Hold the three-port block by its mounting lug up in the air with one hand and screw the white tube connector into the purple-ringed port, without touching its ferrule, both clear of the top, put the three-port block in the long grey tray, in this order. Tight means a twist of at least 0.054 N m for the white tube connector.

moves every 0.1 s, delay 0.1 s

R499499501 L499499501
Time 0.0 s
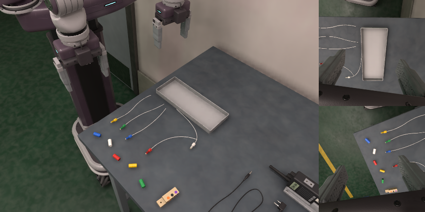C549 R451618373499600500583500556094e421509408 L510622425500600501583500556094e491506458

R499501501 L499501501
R499507501e500509500 L499507501e500509500
R500516501e500517500 L500516501e500517500
R500523501e501523499 L500523501e501523499
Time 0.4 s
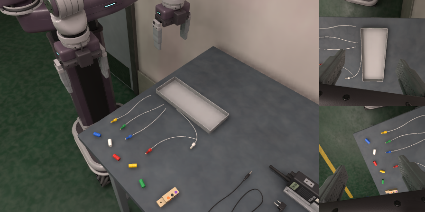C549 R451622373499600500583500556094e421513408 L510626425499600501583500556094e491510458

R500525500e502524498 L499525500e502524497
R499525500e501524498 L499525500e501524498
R499523501e500523499 L499523501e500523499
R499521501e500522500 L499521501e500522500
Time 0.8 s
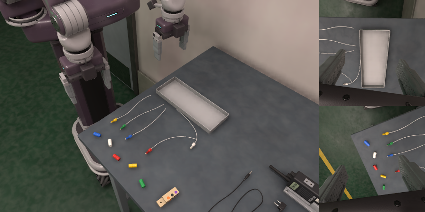C549 R451632373499600500583500556094e422520407 L510635425499600501583500556094e491517457

R499520501e500522500 L499521501e500522500
R499521501e500523500 L499521501e500523500
R499519501e499522501 L500519501e499521502
R500514501e498518502 L500513501e498517504
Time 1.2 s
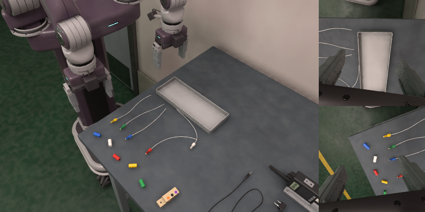C549 R451641373499600500583500556094e422530407 L510644425499600501583500556094e491527457

L500506501
hold
hold
hold
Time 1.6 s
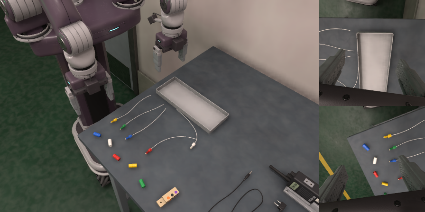C549 R451643373499600500583500556094e421534408 L510647425499600501583500556094e491531458

hold
R505503495501508497472 L508502492496504497460
R511507489503519495500 L518504481492509494460
R520513480505531492500 L532506468488514489460
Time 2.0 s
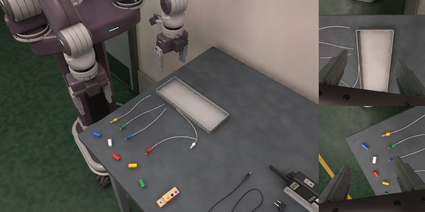C549 R454645371503600502589497545066e422536405 L514648421503600495586500551056e492532457

R528516473507541488500 L543506459484518485480
R531518468509546486500 L550503454483520481500
R531516467510545487500 L549499456484520479500
R524512473508536489500 L539496466487516481500
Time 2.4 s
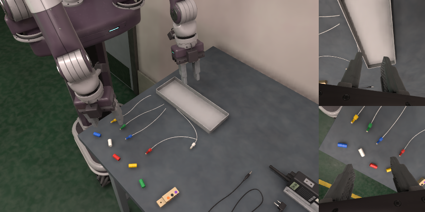C549 R464651360520598506598481492066e425543397 L530650405519595474595489531036e497537453

R517508481506526491500 L529494477491511485500
R513506486505520493500 L524492484493508487500
R512505486505519493500 L523492485494508487500
R514506484506521493500 L524492482494509486500
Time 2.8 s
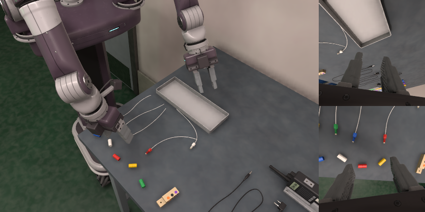C549 R472655351533594506585473454066e426550389 L542649395532585458595473517036e498545455

R521509476509528490500 L532489475494514480500
R526512468512535487500 L538486470494519473500
R529513462514540485500 L535484468497526468500
R530513459516543484500 L526485469501532464500
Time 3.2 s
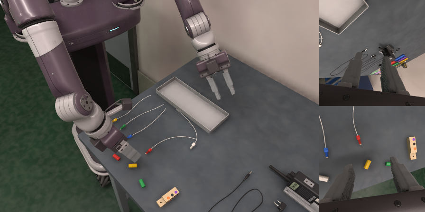C549 R481660340548588501553472420066e427559383 L555645384544570443584447499036e496560459

R530513457518543482500 L516487469505536462500e511525495
R528512458518541482500 L508490471507537462500
R523509465515533484500 L500493472507538462500
R517506474511525487500 L494496473506539463500
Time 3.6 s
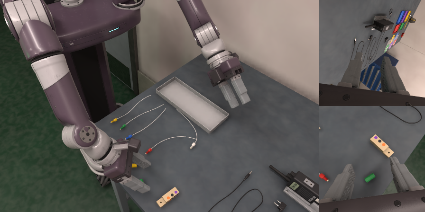C549 R493666322564576489493491401066e429575376 L561641370541552425536415461036e500570458

R509502485505514492500 L489499477506538463500
L484502479505539463500
R500498500500501499500 L480506483505539463500
L477511488504540464500
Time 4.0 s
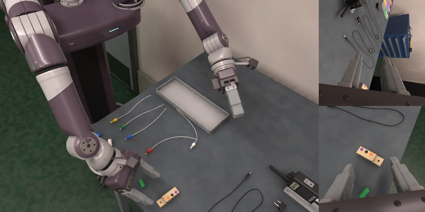C549 R496667317569571483476500403066e430582374 L555642359516542411457422455036e507579454

L475516493503540465500
L473520498503541466500
L473525505502542466500
L473528511501543467500e517520491
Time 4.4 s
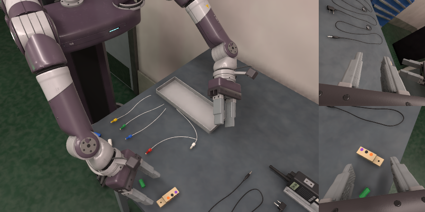C549 R496667317569571483476500403066e430582374 L546649357489544411413452487036e511585452

Re500501500 L475532518501544470500e518519490
Re501501499 L478534523502544472500e518518489
L484530524501537477500
L490522520501528484500
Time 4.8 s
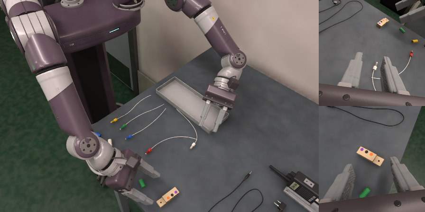C549 R496667317569571483476500403066e430581374 L537663366458558430413494548036e518594448

L494512513501516491500
hold
hold
hold
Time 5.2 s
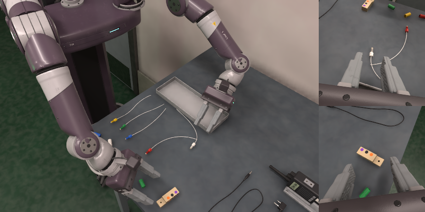C549 R496667317569571483476500403066e430581374 L535667369453562437420500560036e519596447

hold
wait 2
R498498502 L498498502
hold
hold
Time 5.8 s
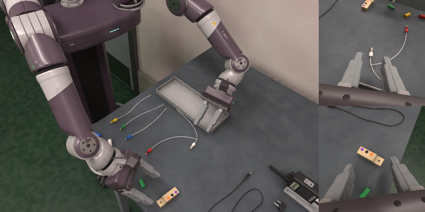C549 R496667317569571483476500403066e430581374 L535667369453562437420500560036e519596447

hold
R503503500 L496503497500501500493e503501495
R508507500e503508499 L493508493e502504491
R512513499 L490514488
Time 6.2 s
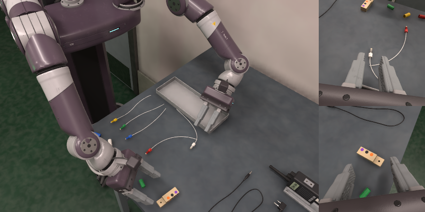C549 R497668317569571483476500403066e430582374 L534667368452562437420500561029e519596446

R514515498 L489517486
R512515499 L488516487
R510511499 L490512490
R507509500 L492509492
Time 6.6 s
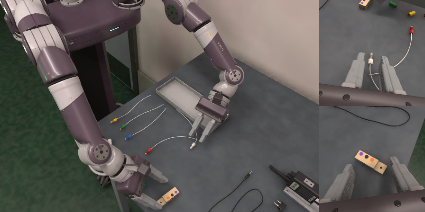C549 R503674316569571484476500403066e434591373 L530675362452562438421500561029e518602442

R506507500 L494508494
R504505499 L496505496
R503504500 L497503498
R501501500 L498501499
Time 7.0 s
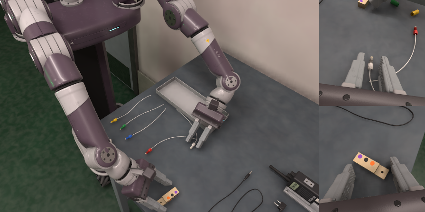C549 R505677315569571483476500403066e435596373 L528678360452562438420500561029e517605441

hold
hold
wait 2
R498498503 L499499501500500500471
R498498506
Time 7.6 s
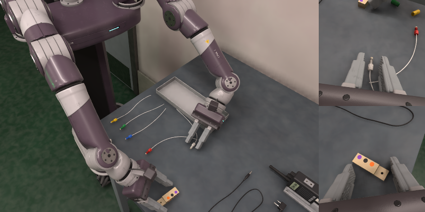C549 R505678315569571483476500403066e435596373 L528678360452562437420500560029e517605440

R497498509
R495499512
R494499513
R493499514
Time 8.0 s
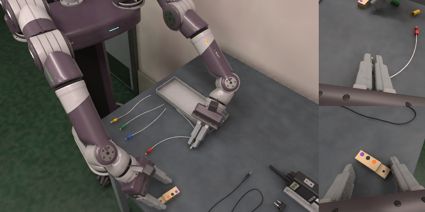C549 R504677319569571483476500403066e435592374 L528678360452562437420500561008e517605440

R494499514
R495499514
R497499514
R497500514
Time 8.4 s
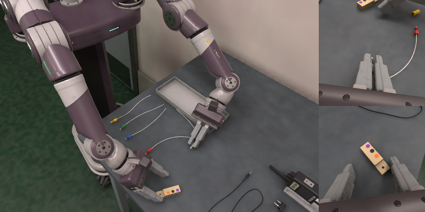C549 R502677324569571483476500403066e435588376 L528678360452562438420500561008e517606440

R498500512e500498505
R498499508e499500504
R499498504e500500502
Re500500500
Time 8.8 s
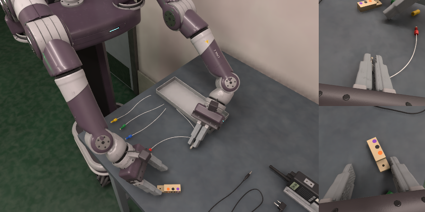C549 R502677327569571483476500403066e435587378 L528678360452562437420500560008e517606440

hold
R499500501
hold
R499499500500498500500
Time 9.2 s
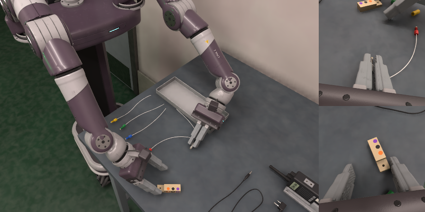C549 R502677328569571483476500403066e435587378 L528678360452562438420500561008e517606440

R500498497499496500500
R500499495499493500500
R500499493500491500500
R500499492500490500500
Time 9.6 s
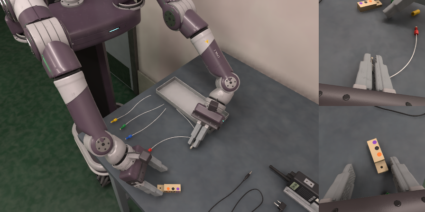C549 R502677326570571488484499401066e434590375 L528678360452562437420500560008e517606440

R500499492500490500500
R500499494500491499500
R499499496500494499500
hold
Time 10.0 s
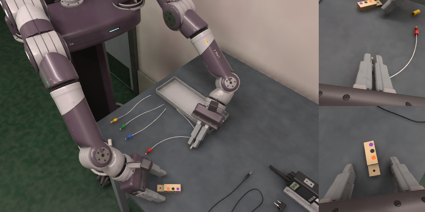C549 R503678323571571498497500400066e433596372 L528678360452562437420500560008e517606440

R499498500500499500500
hold
hold
R499500502500500500460
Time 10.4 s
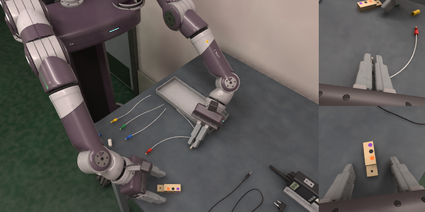C549 R502677322571571499499500400066e433597372 L528678360452562437420500561008e517606440

R499500502500500500460
R499500502500500500460
R499499501499501500474
hold
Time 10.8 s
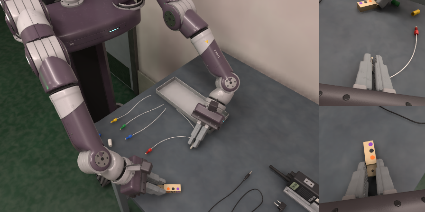C549 R502678322571571499499500400019e433597372 L528678360452562437420500561008e517606440

R499499502500500500500
hold
hold
R499494501 L499493501
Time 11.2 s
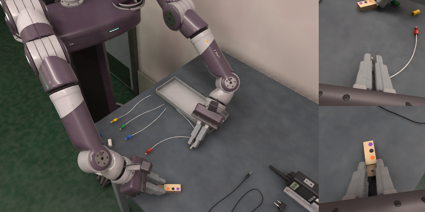C549 R502678322571571499498500400019e433596372 L528678360452562437420500561008e517606440

R499488501 L499486501
R499478502499499499500 L498476502500499501500
R498471505497497499500 L497469503501497504500
R496470511491491498500 L493468505506491513500
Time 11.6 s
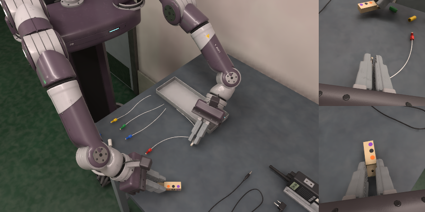C549 R502672322571570498499499400019e432592373 L528671360453561437419499559008e516601441

R495474518485485497500 L489472508511483524500
R493479524479480496500 L486476511515476533500
R492482527475477496500 L485479512517472538500
R491484528473476496500 L484481512519471541500
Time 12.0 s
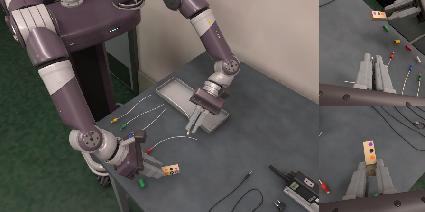C549 R500662330574567498520474405019e431579376 L523661363450554433414460532008e515589443

R491485528472476496500 L485482513520471542500
R491485528471477496500 L486482513520472543500
R491485527471478496500 L486482512520473542500
R491484527470478496500 L487483512520474543500
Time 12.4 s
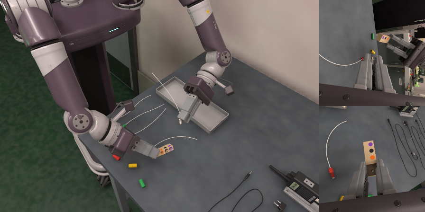C549 R497656341579561496545439435019e427570382 L518653368450544426451414482008e514579446

R491485527470479497500 L488483512519474543500
R491485527469480498500 L488484512519474544500
R491485527469481499500 L489484512519475544500
R491485526469481499500 L490485512519475544500
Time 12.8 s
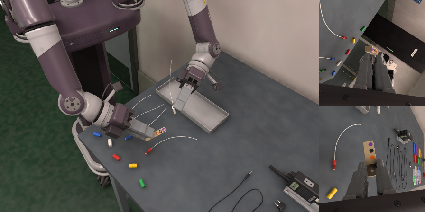C549 R494650352582556493555418482019e423564391 L513647373455536418521415451008e512571449

R491486525468482499500 L490485513518475545500
R491486524470483500500 L490486513517475544500
R493485523472485501500 L491486513517475545500
R498485520480489501500 L492487513516475545500
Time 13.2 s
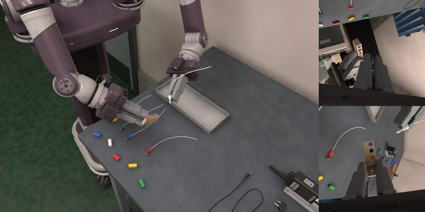C549 R490643363584553489553423537019e417558404 L509640379466533412585471457008e508560453

R503485516488494500500 L492488513515475546500
R505488511495497500500 L492488513514474546500
R505491507 L492489513513474545500
R503494504 L491495510510478537500
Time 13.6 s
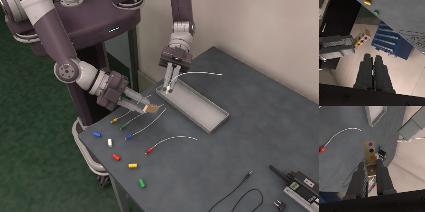C549 R492638367585552488551428548019e416555409 L506636384479534408592539494008e503551456

L491500505507484528500
L492504500504491516500
L493506497502496507500
L495505498
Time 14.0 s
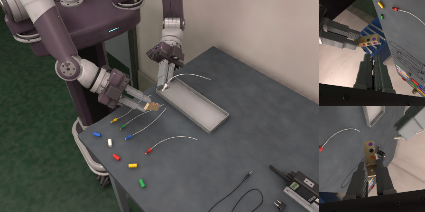C549 R492638368585552488550428548019e416554410 L503637385485536408578562511008e500550455

hold
hold
hold
hold
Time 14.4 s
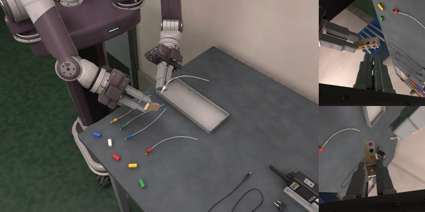C549 R492638368585552488550428548019e416554410 L503638384485536408577562512008e500551454

hold
hold
hold
hold
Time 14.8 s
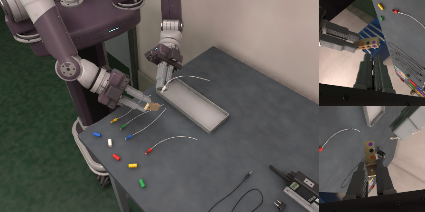C549 R492638368585552488550428548019e416554410 L503638384485536408577562511008e500551454

hold
hold
hold
hold
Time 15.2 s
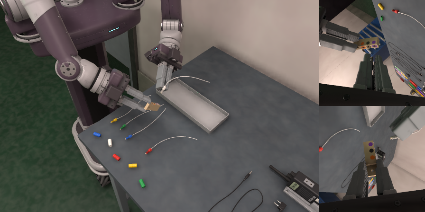C549 R492638368585552488550428548019e416554410 L503638384485536408578562511008e500551454

hold
hold
hold
hold
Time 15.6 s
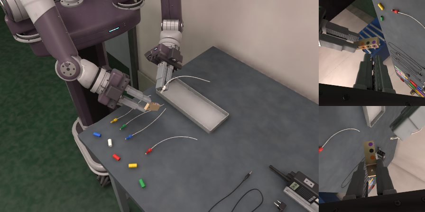C549 R492638368585552488550428548019e416554410 L503638384485536408578562511008e500551454

hold
hold
hold
hold
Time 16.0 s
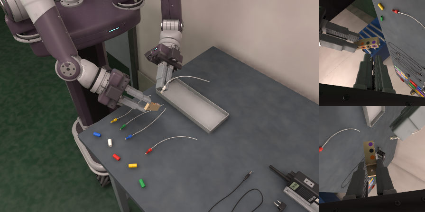C549 R492638368585552488550428548019e416554410 L503638384485536408578562511008e500551454

hold
hold
hold
hold
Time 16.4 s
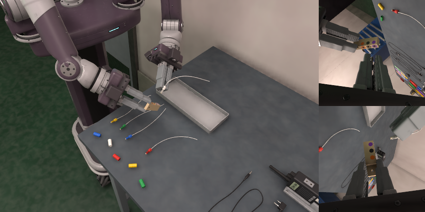C549 R492638368585552488550428548019e416554410 L503638384485536408578562511008e500551454

hold
hold
hold
hold
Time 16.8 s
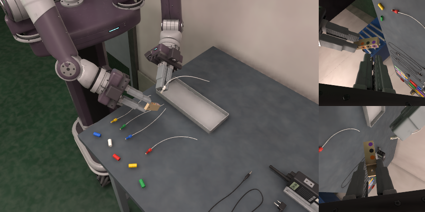C549 R492638368585552488550428548019e416554410 L503638384485536408578562511008e500551454

hold
L498502497
L497505494
L496509490500499499500
L495510488
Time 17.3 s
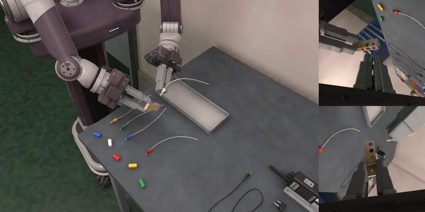C549 R492638368585552488551428548019e416554410 L502640382485536408578562512008e499553452

L496507490
L497504495
L498501499
hold
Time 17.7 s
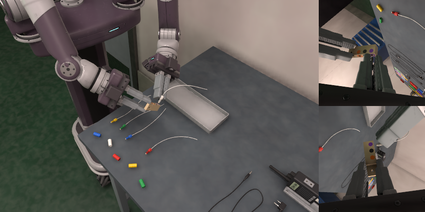C549 R492638368585552488550428548019e416554410 L501643379486536408578561512008e499555449

hold
hold
hold
hold
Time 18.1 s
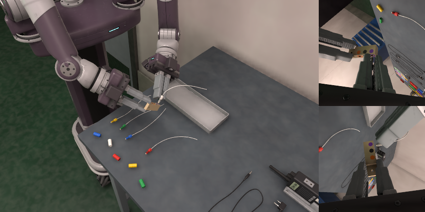C549 R492638368585552488550428548019e416554410 L501642379486536408578561512008e499555449

hold
hold
hold
hold
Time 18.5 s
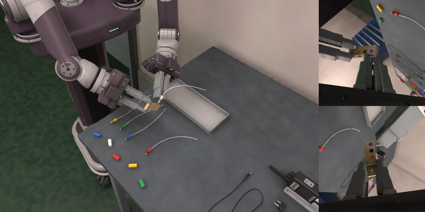C549 R492638368585552488550428548019e416554410 L501642379486536408578561512008e499555449

hold
hold
hold
hold
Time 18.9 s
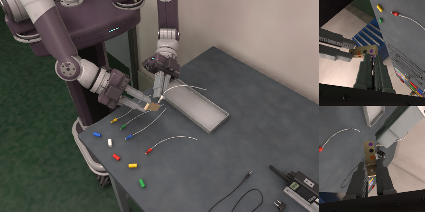C549 R492638368585552488550428548019e416554410 L501642379486536408578561512008e499555449

hold
L499500500
L498501499
L497502499500500501500
L497503499
L497502499501501501500
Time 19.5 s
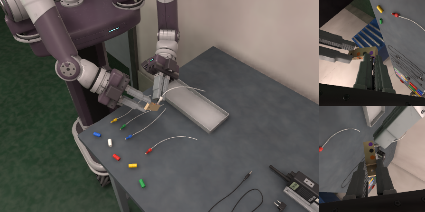C549 R492638368585552488551428548019e416554410 L500644378486536408577562512008e498556448

L498502499
hold
hold
hold
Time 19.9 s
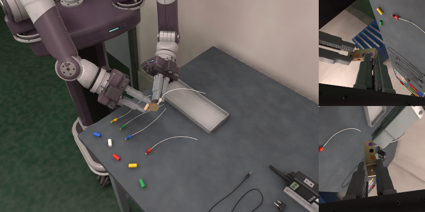C549 R492638368584552488551428548019e416554410 L500644378485537408577563512008e499556448

L499500501498503498500
L499500500495507495500
L500501500492511492500
L500500500490515489500
